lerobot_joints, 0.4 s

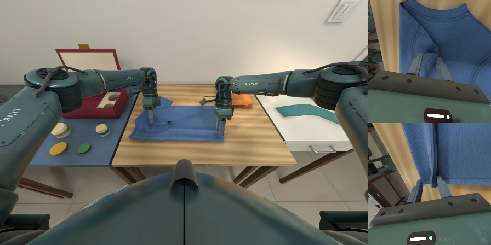R joints 92 25 -118 73 -61 86 -49, 453 -165 832, -45 0 -89, 89 -1 -45, 36. L joints 88 16 -112 51 -64 89 -59, 525 154 833, -37 -1 -93, 93 0 -37, 36. Torso joints 362. Base. Head 0 49. Camera 108 0 1287, 66 0 -75, 0 -100 0
{"right_j1.pos": 92.3, "right_j2.pos": 25.0, "right_j3.pos": -117.5, "right_j4.pos": 72.7, "right_j5.pos": -60.8, "right_j6.pos": 85.7, "right_j7.pos": -49.2, "right_grip.pos": 33, "left_j1.pos": 88.1, "left_j2.pos": 15.9, "left_j3.pos": -112.5, "left_j4.pos": 50.8, "left_j5.pos": -64.1, "left_j6.pos": 89.3, "left_j7.pos": -58.9, "left_grip.pos": 32, "t1.pos": 361.7, "forward.pos": 0.0, "left.pos": 0.0, "turn_left.pos": 0.0, "pan.pos": 0.1, "tilt.pos": 48.8}

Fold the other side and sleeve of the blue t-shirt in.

{"right_j1.pos": 94.9, "right_j2.pos": 26.8, "right_j3.pos": -119.2, "right_j4.pos": 77.9, "right_j5.pos": -64.4, "right_j6.pos": 79.2, "right_j7.pos": -46.4, "right_grip.pos": 33, "left_j1.pos": 90.0, "left_j2.pos": 19.4, "left_j3.pos": -113.2, "left_j4.pos": 59.7, "left_j5.pos": -68.2, "left_j6.pos": 81.4, "left_j7.pos": -54.2, "left_grip.pos": 32, "t1.pos": 363.1, "forward.pos": 0.0, "left.pos": 0.0, "turn_left.pos": 0.0, "pan.pos": 0.1, "tilt.pos": 48.8}
